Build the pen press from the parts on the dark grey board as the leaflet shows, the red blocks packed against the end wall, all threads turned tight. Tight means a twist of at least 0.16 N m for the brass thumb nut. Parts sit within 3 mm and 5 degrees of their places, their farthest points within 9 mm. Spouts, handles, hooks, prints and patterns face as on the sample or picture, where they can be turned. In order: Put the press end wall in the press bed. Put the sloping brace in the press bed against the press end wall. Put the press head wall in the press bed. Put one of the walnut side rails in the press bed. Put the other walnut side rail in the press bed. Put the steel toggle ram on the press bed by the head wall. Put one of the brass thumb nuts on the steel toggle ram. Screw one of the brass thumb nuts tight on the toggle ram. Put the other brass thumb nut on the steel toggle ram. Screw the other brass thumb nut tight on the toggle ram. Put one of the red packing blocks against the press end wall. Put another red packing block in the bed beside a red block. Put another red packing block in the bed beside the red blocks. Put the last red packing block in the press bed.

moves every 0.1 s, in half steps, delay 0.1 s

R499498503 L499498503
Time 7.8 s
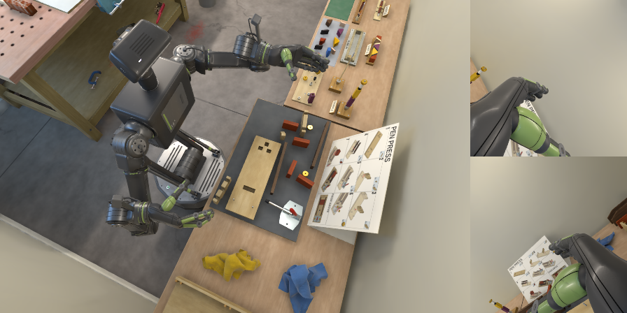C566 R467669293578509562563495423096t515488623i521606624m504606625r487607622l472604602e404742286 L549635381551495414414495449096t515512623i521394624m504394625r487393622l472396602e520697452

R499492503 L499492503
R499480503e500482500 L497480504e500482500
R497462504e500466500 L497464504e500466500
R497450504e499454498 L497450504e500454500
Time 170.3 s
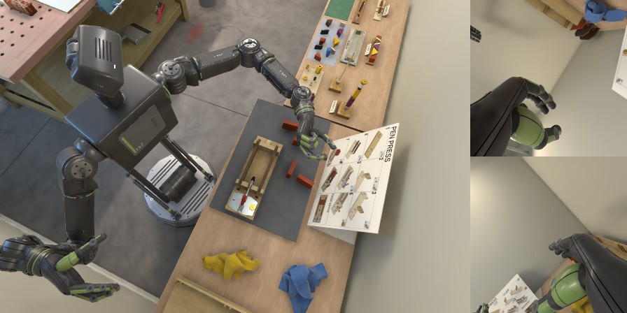C566 R420651251591509539540495408096t515488623i521606624m504606625r487607622l472604602e357723261 L563669329557469424569469565026t516474624i524432625m506433625r490460566l479461560e508677442

L451556482551538418500
L464564495552538422500e508464477
L479570511555538427500
L491570527558538432500
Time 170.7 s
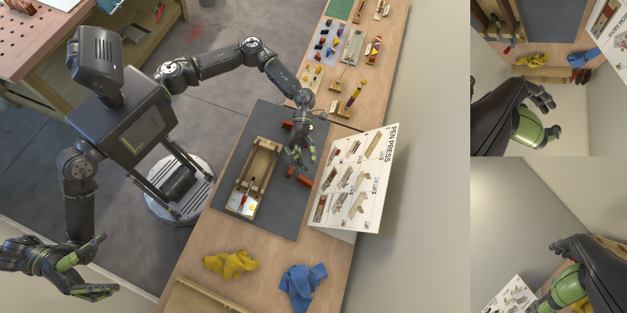C566 R420651251591509539540495408096t515488623i521606624m504606625r487607622l472604602e357723261 L552683325515480403545414524026t516474624i524432625m506433625r490460566l479461560e510672438

L507568541561536437500
L520562554562532441500
L531552567562530447500e502464482
L540542580563526452500e499460485
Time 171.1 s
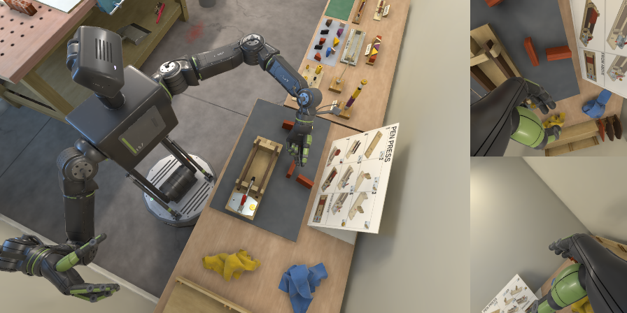C566 R420651251591509539540495408096t515488623i521606624m504606625r487607622l472604602e357723260 L553697333491519402506402481026t516474624i524432625m506433625r490459566l479461560e511666434

L547528587562522457500
L549518596562516464500
L548506598561510469500
L546494600558506473500
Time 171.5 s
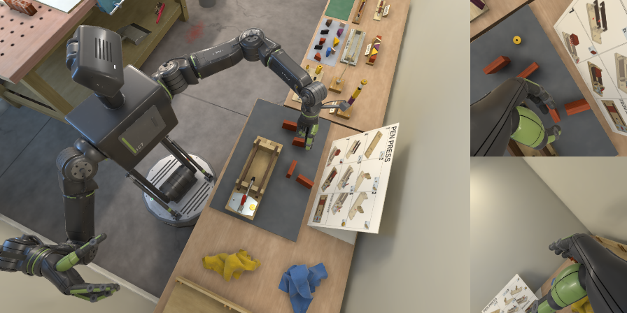C566 R420651251591509539540495408096t515488623i521606624m504606625r487607622l472604602e357723261 L563707352489564424470425441026t516474624i524432625m506433625r490459566l479461560e510658432

L540486596553504478500
L535480593550500481500
L530474588547496485500
L524470578540494487500
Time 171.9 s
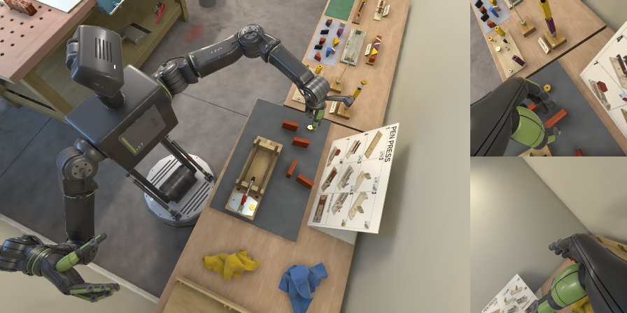C566 R420651251591509539540495409096t515488623i521606624m504606625r487607622l472604602e357723261 L574705377502592460458465417026t516474624i524432625m506433625r490459566l479461560e509654431

L518470570536494488500
L514472561531494491500
L511474550527494492500
L507478539520496495500
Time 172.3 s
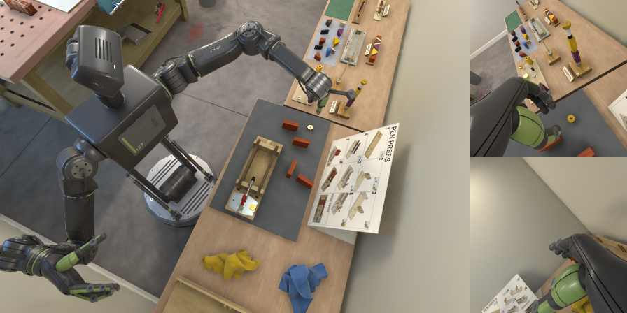C566 R420651251591509539540495409096t515488623i521606624m504606625r487607622l472604602e357723261 L578699393510598485460490409026t516474624i524432625m506433625r490459566l479461560e509651431

L503482530515496496500e500502502
L502488519509496496500
L500494508
hold
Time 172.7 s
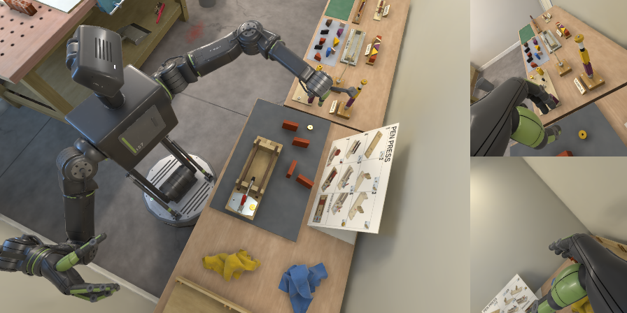C566 R420651251591509539540495408096t515488623i521606624m504606625r487607622l472604602e357723261 L580697399513599495462500407026t516474624i524432625m506433625r490459566l479461560e509651431

hold
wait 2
L496520501t499504500i500496500m500496500
L495546503
L497568503
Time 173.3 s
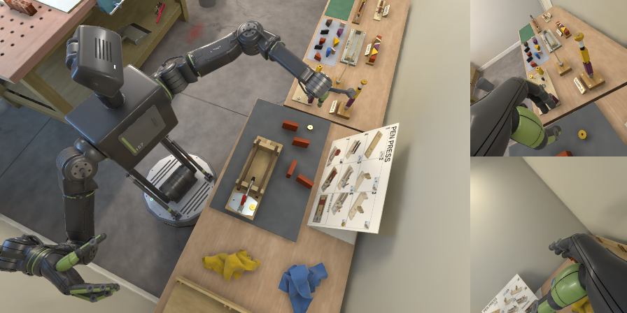C566 R419651251591509539540495408096t515488623i521606624m504606625r487607622l472604602e357723261 L579700399513599495462500407030t515476624i524430625m506431625r490459566l479461560e509651431

L495580503
L496586501
L496584501
L498580501
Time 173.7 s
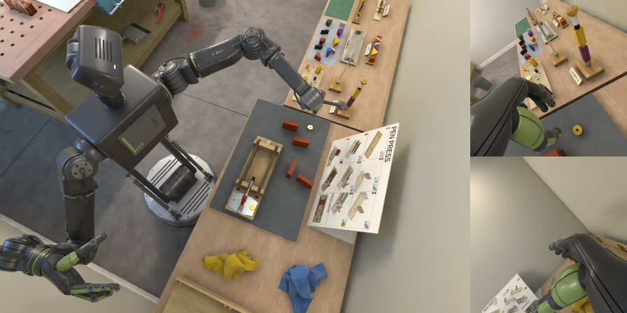C566 R420651251591509539540495409096t515488623i521606624m504606625r487607622l472604602e357723261 L579718399513599495462500407034t515478624i524428625m506429625r490459566l479461560e510657432

L500574502
L502558500
L500544498e506528493
L499522498
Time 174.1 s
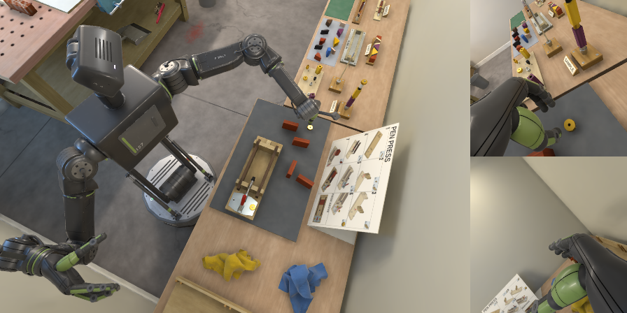C566 R420651251591509539540495408096t515488623i521606624m504606625r487607622l472604602e357723261 L579733399513599495463500407034t515478624i524428625m506429625r490459566l479461560e512664430

hold
L500496502
hold
L498502501
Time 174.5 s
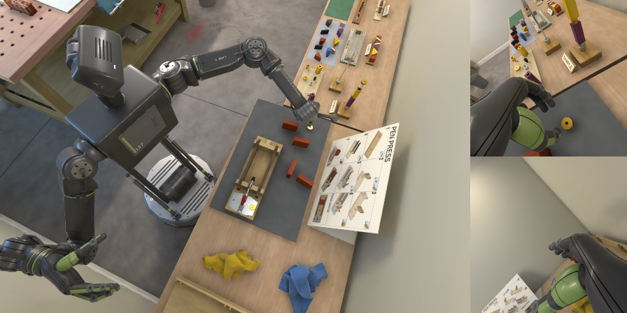C566 R420651251591509539540495408096t515488623i521606624m504606625r487607622l472604602e357723261 L580735399513599495462500407034t515478624i524428625m506429625r490459566l479461560e512666430

L500518498500502500500
L505536497
L507546498
L507548498
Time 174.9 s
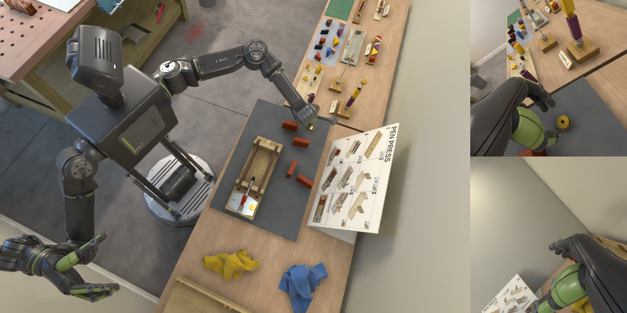C566 R420651251591509539540495408096t515488623i521606624m504606625r487607622l472604602e357723261 L580740399513599495462500408034t515478624i524428625m506429625r490460566l479461560e513668429

L505538497
L502528499
L500514498
hold
